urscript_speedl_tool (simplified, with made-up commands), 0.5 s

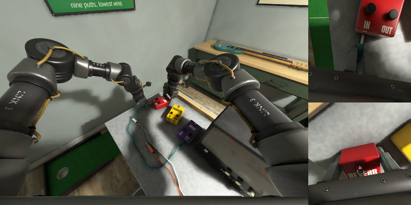R 91 528 524, -18 98 -8, 42 0 -91, 74. L -53 520 477, 31 94 15, 42 0 -91, 12. Base. Camera 550, 0 72 69, 100 0 0

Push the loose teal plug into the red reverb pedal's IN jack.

right: speedl(in_tool([0.000, 0.000, 0.000, 0.00, 0.00, 0.00]), a=5)
right: rq_move(107)
left: speedl(in_tool([0.017, 0.000, 0.006, 0.00, 0.00, 0.00]), a=5)
left: rq_move(255)
set_base([0.000, 0.000, 0.000])
